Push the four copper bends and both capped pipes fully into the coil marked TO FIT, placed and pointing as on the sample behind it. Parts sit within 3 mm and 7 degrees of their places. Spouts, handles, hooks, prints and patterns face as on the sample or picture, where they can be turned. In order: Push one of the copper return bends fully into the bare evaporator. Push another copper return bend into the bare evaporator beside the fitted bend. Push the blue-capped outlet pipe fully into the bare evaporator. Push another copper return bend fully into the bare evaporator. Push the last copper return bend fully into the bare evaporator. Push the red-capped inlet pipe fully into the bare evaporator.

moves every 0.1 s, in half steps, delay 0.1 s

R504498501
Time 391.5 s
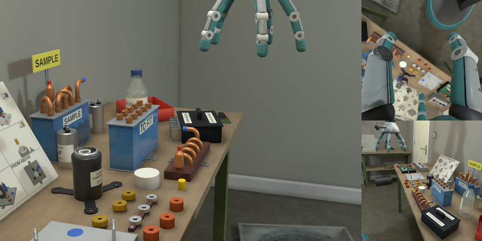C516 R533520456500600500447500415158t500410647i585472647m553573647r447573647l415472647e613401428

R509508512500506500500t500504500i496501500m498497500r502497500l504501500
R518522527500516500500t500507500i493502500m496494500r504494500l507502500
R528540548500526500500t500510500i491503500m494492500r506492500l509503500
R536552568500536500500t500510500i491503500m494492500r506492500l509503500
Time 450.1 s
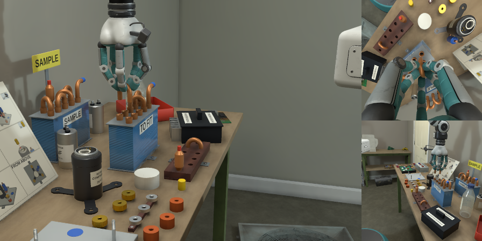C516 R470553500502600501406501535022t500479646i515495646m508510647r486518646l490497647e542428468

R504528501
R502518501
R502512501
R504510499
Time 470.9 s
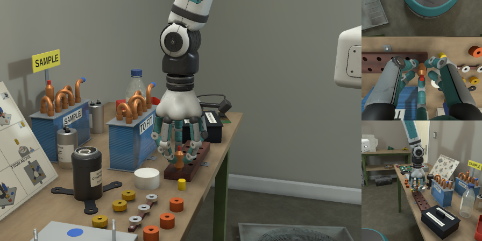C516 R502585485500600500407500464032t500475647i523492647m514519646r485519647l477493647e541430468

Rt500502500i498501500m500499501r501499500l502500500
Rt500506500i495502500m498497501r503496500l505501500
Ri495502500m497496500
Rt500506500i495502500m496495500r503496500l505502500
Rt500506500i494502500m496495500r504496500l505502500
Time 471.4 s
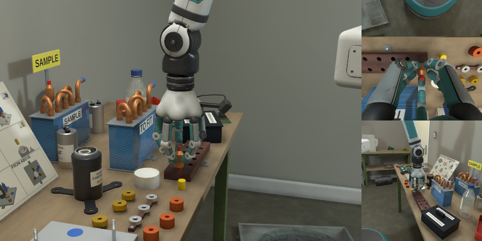C516 R502585485500600500407500464022t500482647i518494647m512516647r488516647l481494647e541430468

Rt500506500i494502500m497495500r504496500l505502500
Rt500502499i494502499r502497499l506502499
Rt500505497i493502496m495493496r505494496l507502496
Rt500514492i481506487m488483487r512483488l519506488
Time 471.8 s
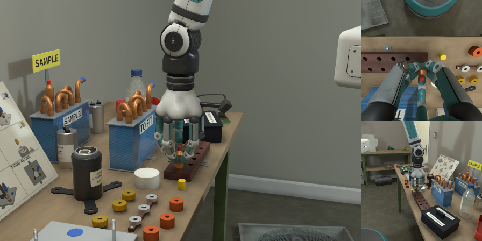C516 R502585485500600500407500464017t500484647i515495648m510514648r490514647l484495648e541430468

Rt500522486i471509477m481475477r518475478l528509478
Rt500523484i469510475m480473475r519474476l530510476
Ri470510477m481474476
Rt500522485
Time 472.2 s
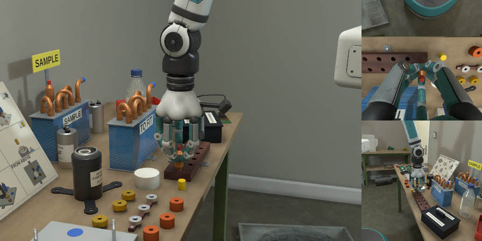C516 R502585485500600500407500464014t500486646i514496646m509512647r490513646l486496646e541430468

hold
hold
R502486501
R502470501
R501450503
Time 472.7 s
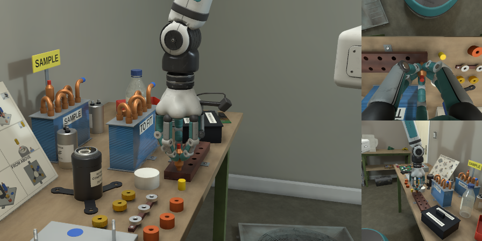C516 R501582485500600500407500464014t500486646i514496646m509512647r490513646l486496646e542428467

R498434506
R487416512
R478400520
R474392525
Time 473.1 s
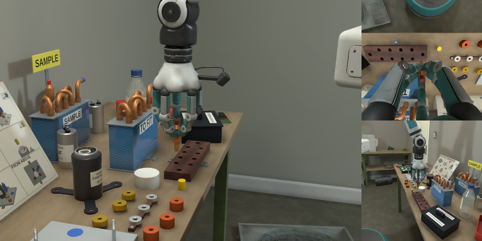C516 R498565487500600500407500464014t500486646i514496646m509512647r490513646l486496646e551418464

R472392526
R464398532
R455408539
R439436553t500521486m480474476r520475477l529509478
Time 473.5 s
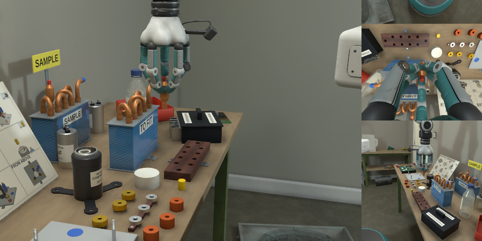C516 R490543494500600500407500464014t500486646i514496646m509512647r490513646l486496646e558411462

R427466564
R424490567
R430498562
R448500545
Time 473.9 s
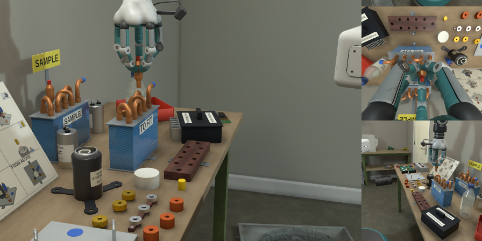C516 R474539508501600500407501464014t500486646i514496646m509512647r490513646l486496646e550421469

R469500527
R487500514
hold
R501498503
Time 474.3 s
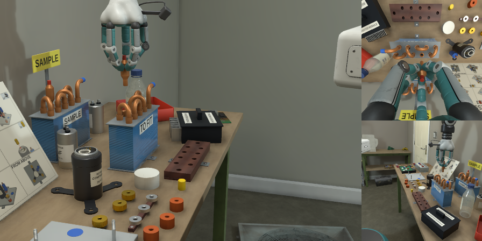C516 R469539512500600500407500464014t500486646i514496646m509512647r490513646l486496646e547424471

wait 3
Rm479475475r520475476
hold
hold
R504520499497500501500
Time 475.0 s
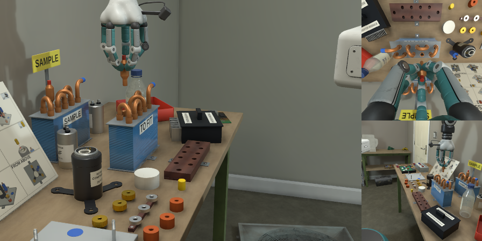C516 R469539512500600500407500464014t500486646i513496646m509513647r490513646l486496646e547424471

R504544499
R504560501
R502560501499500502500
R502546501
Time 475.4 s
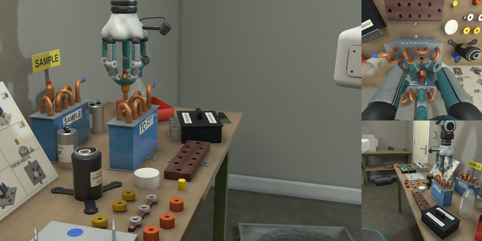C516 R469551512500600499407499464014t500486646i513496646m509513647r490513646l486496646e543430473

R504528501
R504516501
R504514499
hold
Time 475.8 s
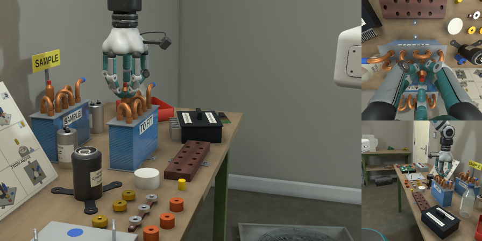C516 R469556512499600499407499464014t500486646i513496646m509513647r490513646l486496646e542432474

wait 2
Rt500527480i463513466m475468465r524468466l537512467
R503502499t500529478i462513463m474467462r525467463l538512465
R504508499i461513463m474467461r526467462l539512464
R504514499
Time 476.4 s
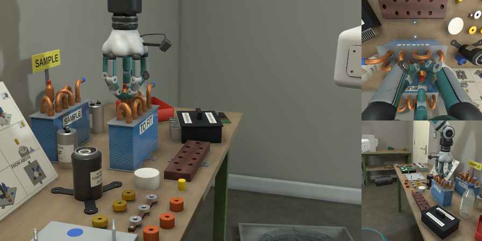C516 R469557512499600499407499464014t500487646i513496646m509512646r490513646l486496646e542432474

R504518499
R506520500
R506528500
R507534498t500530477i461512463m475466462r525467463l539512463
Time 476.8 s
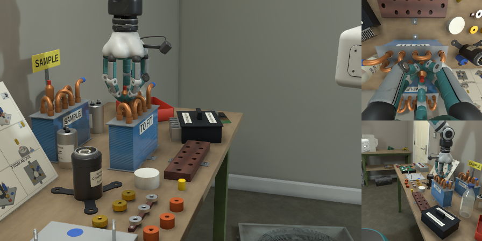C516 R469558512498600499407498464013t500487646i513496646m509512646r490513646l486496646e541433475

hold
R507534498
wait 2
R506526500t500516490i477507484m485480484r514481485l523507485
R506516500t500499500i499500500m500499500r500499500l501500500
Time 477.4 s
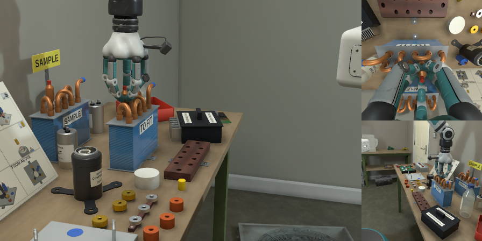C516 R469558512498600499407498464014t500487646i513496646m509512646r490513646l486496646e541433475

R504508499i500499500m500499500r500499500l499500500
R504500499m500500499r500500499
Rt500500499i500500499m500500499r500500499l500500499
R504500499t500500499m500500499r500500499l500500499
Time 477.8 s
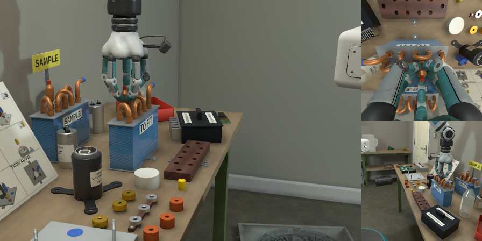C516 R469558512499600499407499464018t500484646i515495646m511514647r489514646l484495646e541433474

Rt500495500i504499500m502503500r498503500l496499500
Rt500491500i508497500m504506500r496506500l493498500
Rt500492501i508497500m504506500r496507500l493497501
Rt500496500i505498500m502503500r498503500l496498500
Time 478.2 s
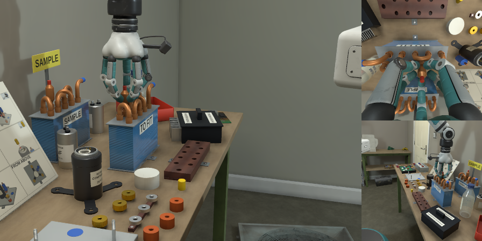C516 R469558512499600499407499464031t500477646i521493646m514519646r486519646l478493646e541433474

R502486501t500499501r500500501l499499501
R502464501
R504444501t500495500i504499500m502504500r498503500l496499500
R506430500t500492500i507498501m505507501r496506500l492498500
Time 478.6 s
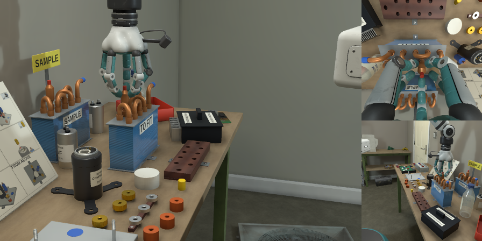C516 R469551512499600499407499464034t500474647i524492646m515520646r485520647l476492647e543429473

R523422495t500490500i510497501m506509501r494509500l489497500
R549416487t500489500i511496500m507509500r493510500l489496500
R577420480t500489500i511496500m507509500r493510500l489496500
R600432475501500498500t500489500i511496500m507509500r493510500l489496500
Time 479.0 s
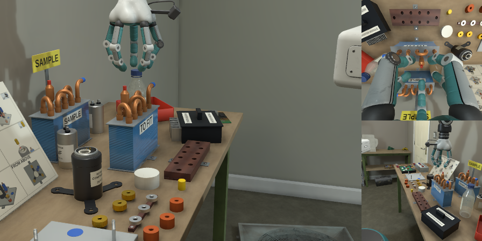C516 R478534509499600499407499464061t500461647i536488647m522531647r478531647l464488647e555416468

R607442474t500489500i512497500m507510500r493510500l489496500
R604448475501500498500t500492500i509498500l491497500
R586458477
R560472485i502499500
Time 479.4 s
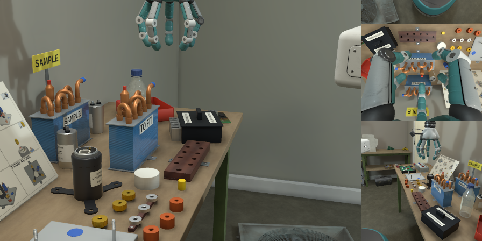C516 R499523504499600500407499464083t500450647i547485647m529540647r471540647l453484647e572403460

R536484494l499500500
R518492498
hold
hold
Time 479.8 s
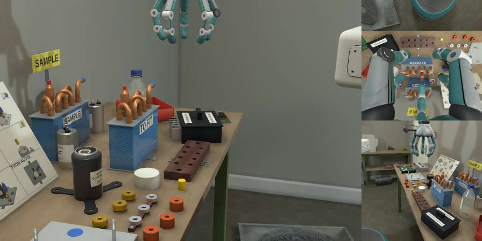C516 R504521503500600500407500464084t500450647i548485647m529541647r471541647l452484647e576402458

hold
hold
hold
hold
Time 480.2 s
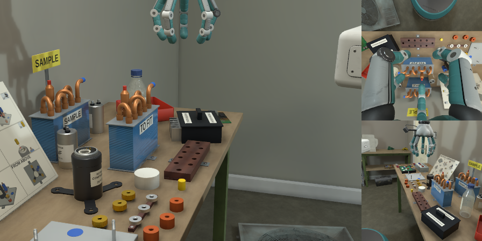C516 R504521503500600500407500464084t500450647i548485647m529541647r471541647l452484647e576402458

hold
hold
hold
hold
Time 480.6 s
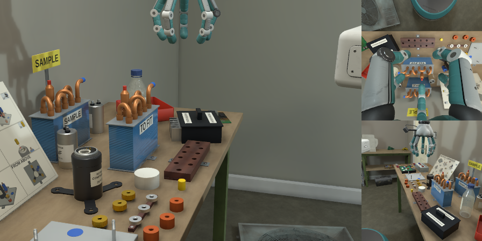C516 R504521503500600500407500464084t500450647i548485647m529541647r471541647l452484647e576402458

done
